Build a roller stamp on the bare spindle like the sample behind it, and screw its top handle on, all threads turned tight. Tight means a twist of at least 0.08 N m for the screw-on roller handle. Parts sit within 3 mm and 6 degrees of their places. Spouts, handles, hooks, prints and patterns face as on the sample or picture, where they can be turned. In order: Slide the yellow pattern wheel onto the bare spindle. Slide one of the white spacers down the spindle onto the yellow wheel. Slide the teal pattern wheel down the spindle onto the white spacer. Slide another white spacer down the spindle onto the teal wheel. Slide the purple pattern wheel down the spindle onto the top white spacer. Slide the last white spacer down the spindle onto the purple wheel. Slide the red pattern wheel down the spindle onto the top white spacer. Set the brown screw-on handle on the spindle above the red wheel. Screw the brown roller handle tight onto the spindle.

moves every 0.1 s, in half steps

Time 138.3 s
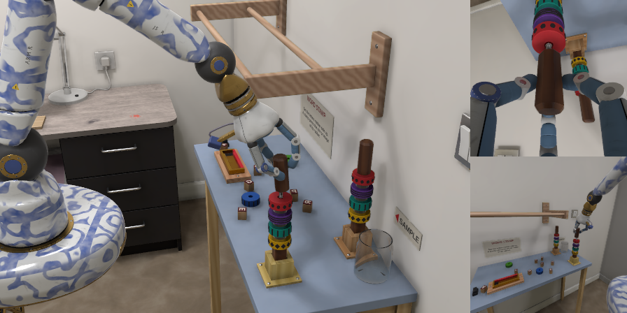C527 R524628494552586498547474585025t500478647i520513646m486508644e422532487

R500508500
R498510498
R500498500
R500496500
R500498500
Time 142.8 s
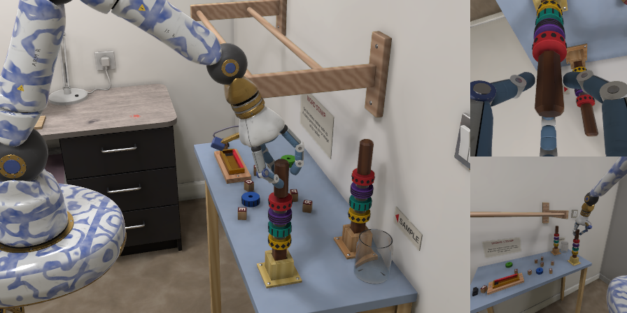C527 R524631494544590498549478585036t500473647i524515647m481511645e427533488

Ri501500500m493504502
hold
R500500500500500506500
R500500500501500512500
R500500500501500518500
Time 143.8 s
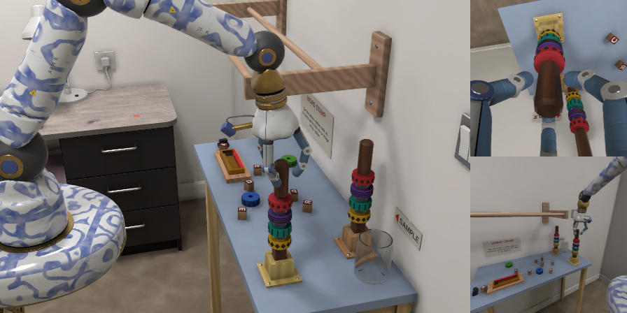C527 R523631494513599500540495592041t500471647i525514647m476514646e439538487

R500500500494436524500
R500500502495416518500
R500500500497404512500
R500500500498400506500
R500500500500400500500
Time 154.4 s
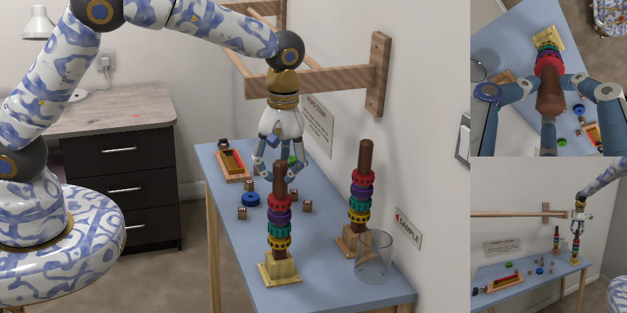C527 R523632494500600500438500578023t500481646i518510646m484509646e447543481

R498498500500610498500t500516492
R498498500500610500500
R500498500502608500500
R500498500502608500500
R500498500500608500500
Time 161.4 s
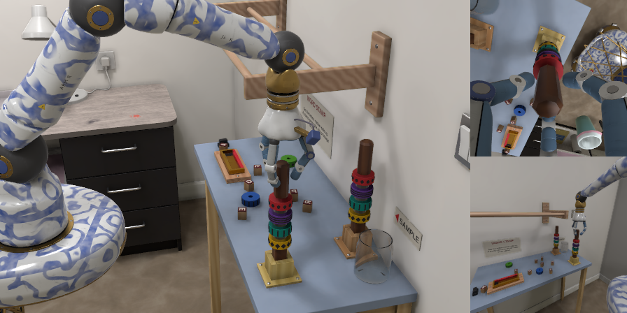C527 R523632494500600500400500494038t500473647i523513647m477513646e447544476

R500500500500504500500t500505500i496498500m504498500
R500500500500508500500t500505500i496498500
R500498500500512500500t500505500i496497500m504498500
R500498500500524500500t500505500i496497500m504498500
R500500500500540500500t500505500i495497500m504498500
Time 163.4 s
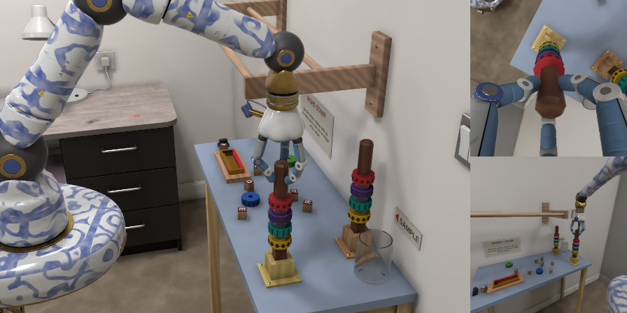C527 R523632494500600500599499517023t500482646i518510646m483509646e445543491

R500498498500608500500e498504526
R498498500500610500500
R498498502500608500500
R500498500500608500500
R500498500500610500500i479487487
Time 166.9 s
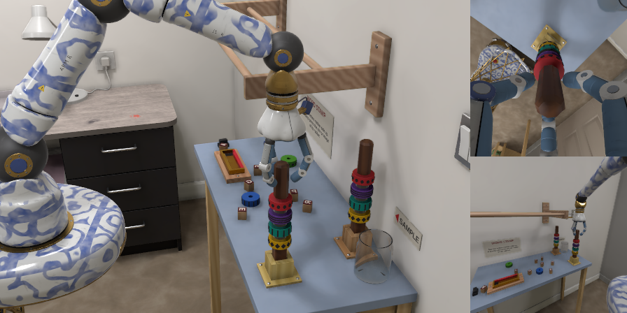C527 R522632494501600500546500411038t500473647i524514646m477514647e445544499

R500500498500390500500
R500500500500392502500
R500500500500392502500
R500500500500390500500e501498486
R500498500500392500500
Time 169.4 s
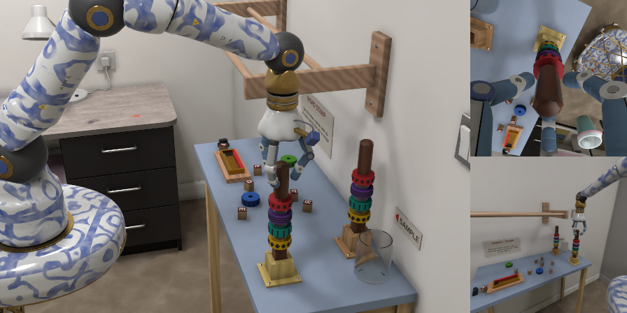C527 R522632494501600501400501494038t500473647i524514646m477514647e447544476

R500500500500504500500t500505500i496498500m504497500
R500500500500508500500t500505500m504497500
R500500500500512500500t500505500i496498500m504497500
R500498500500524500500t500505500i496498500m505498500
R500498500500540500500t500505500i496498500m505498500
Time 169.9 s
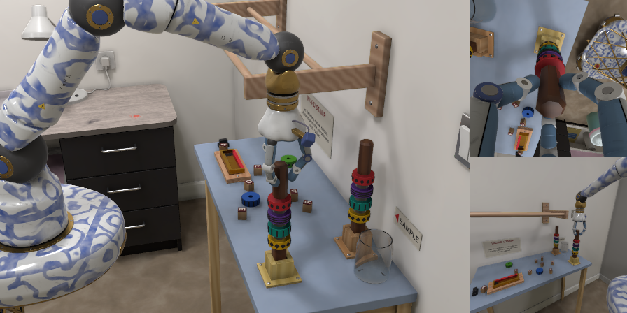C527 R523632494501600501400501509026t500480647i520511647m482510647e447544476

R500500500500570500500t500501500i499499500m501500500
R500500500500596500500t500507497i491495496m508495496
R500500500500606500500t500513493i482490490m516490490
R500500500500608500500t500518490i477487486m522487486
R500500500500608500500t500517491m521488487
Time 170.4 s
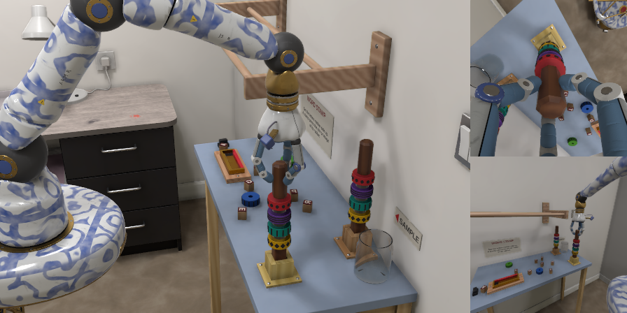C527 R523633494501600500446500584022t500482646i518511646m483509646e446543481

R500498500500610500500t500516492
R500498500500610500500
R500498500502610500500m520489488
R498498500502608500500
R498498500500610500500
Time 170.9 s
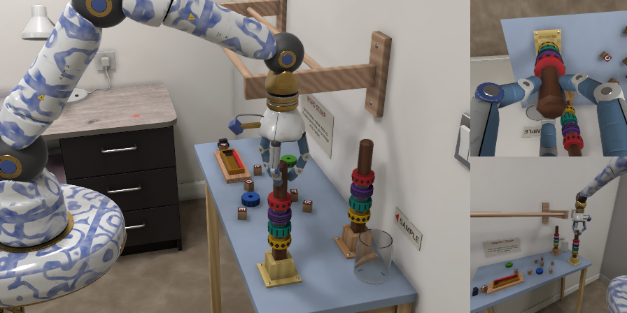C527 R522633494501600501545499589022t500482646i518511646m483509646e446543486

R500498500500608500500
R500498500500610500500
R500498498500608500500
R500498500500608500500
R500498500500610500500
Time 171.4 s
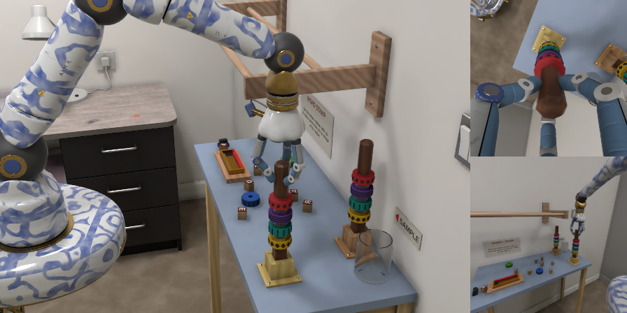C527 R523633494500600500600500507022t500482646i518511646m483509646e445543491

R500498500500608500500e498502526
R500498500502610500500m521490488
R498498500500608500500
R498498498500608500500
R500498500500610500500
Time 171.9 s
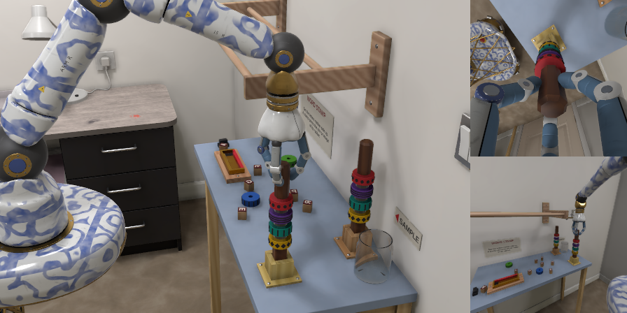C527 R522633494500600500558500418023t500482646i521508646m487512646e445544497

R500498500500610500500i476490487m517487489
R500498500500604498500i474494487m516483488
R500498498500580498500i474499488m514479488
R500498498500552500500i473503489m511474489
R498498500500488500500i473507489m509470488
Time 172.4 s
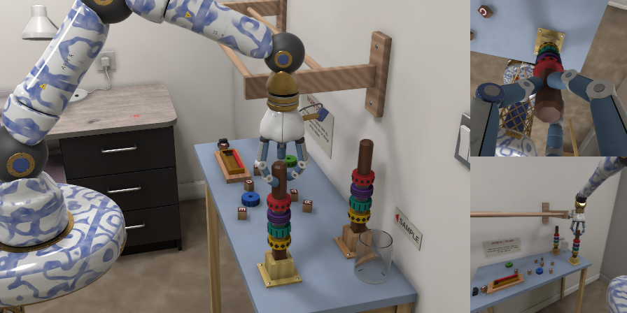C527 R523633494500600500493500400021t500483646i515498643m487519646e445545502

R498500502t501515492i479511493m511469487
Rt501515492i481512493m513469486
hold
hold
R498500500t500511495i488504496m515479490
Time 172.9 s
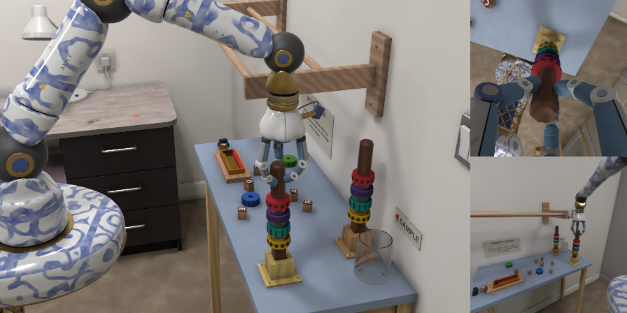C527 R523633494500600500505500400021t500481646i509511643m483515647e445545501

Rt500505498i498495499m504495498
Rt500502499i504491500m500503500
Rt500502499i504493500m499503500
Rt500501499i503495499m498503500
Rt500499499i503498499m498502500
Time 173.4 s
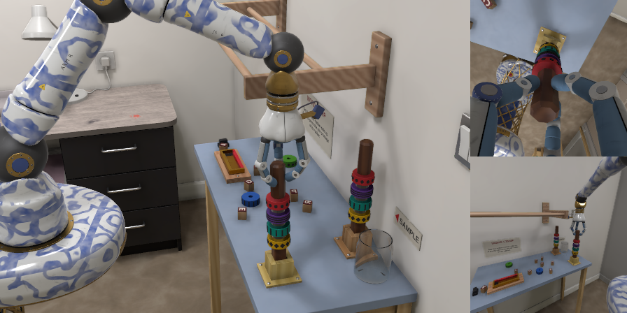C527 R522633495501600501505501400025t500480646i516503644m482519647e445545501

Rt500494499i507503500m494502500
Rt500487500i514511502m489501500
Rt500482500i517515502m485502500
Rt500485501i514513502m486502500
Rm492501500
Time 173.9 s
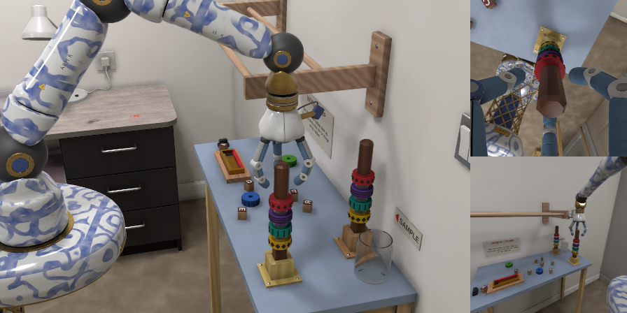C527 R522633494501600501505500400062t500460646i533518646m466521647e445544501

Ri504504501
R500494500
R500478500
R500458500
R496446498500494498500
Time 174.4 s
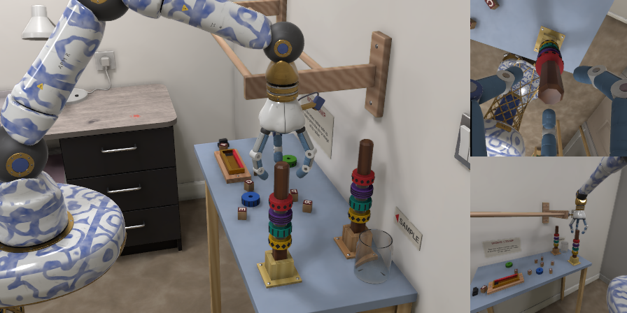C527 R522627494501600501505500400066t500459647i536520647m465521647e444543500

R494446498500486496500
R488458495501478492500
R482474495499468488500
R473484490497454482500
R465492488495444480500
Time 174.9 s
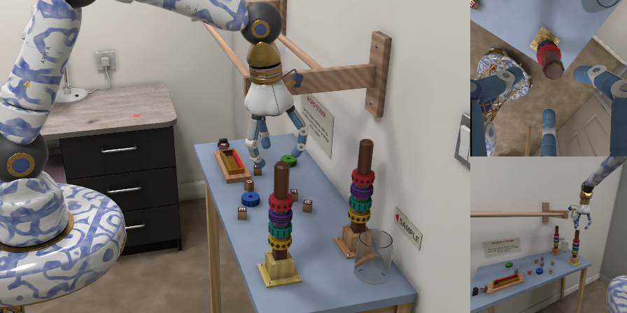C527 R519618493511599501531498405066t500459647i536520647m465521647e433536496

R457496487493442478500
R453500491490440475500
R452502495488440475500
R454506501486442477500
R460510505481444479500
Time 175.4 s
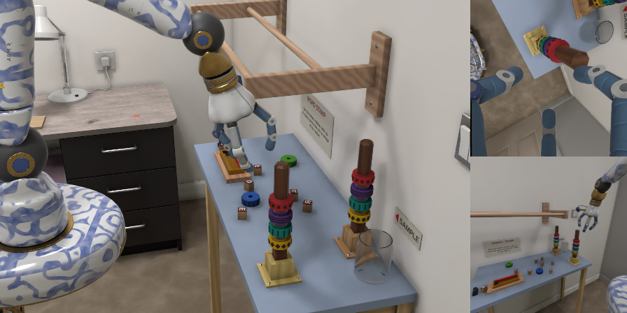C527 R506619491534594503577474441066t500459647i536520647m465521647e412529486

R465510508481448479500
R474506506485460483500
R484504505489474489500
R494502504494488496500
hold
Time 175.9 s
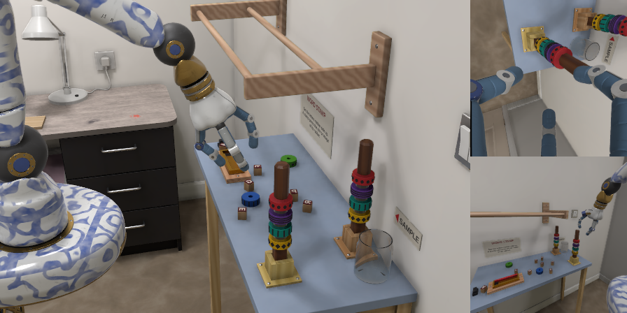C527 R501620493544590504585460467066t500459647i536520647m465521647e401528481

R500500500500500500500
hold
hold
hold
hold
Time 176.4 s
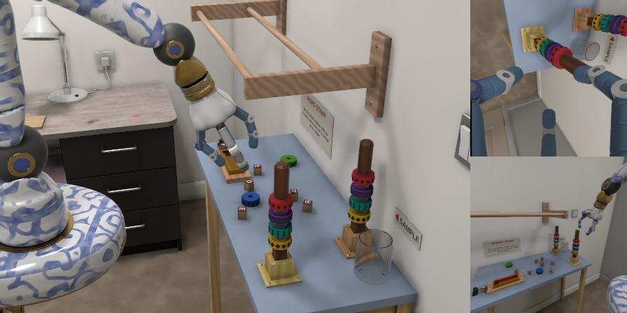C527 R501620493544590504585460467066t500459647i536520647m465521647e401528481

hold
hold
hold
hold
hold
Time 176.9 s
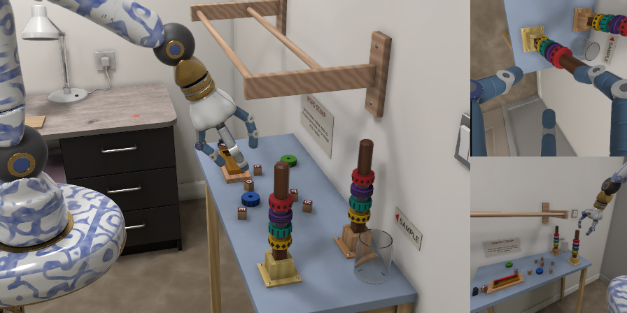C527 R501620493544590504585460467066t500459647i536520647m465521647e401528481

done
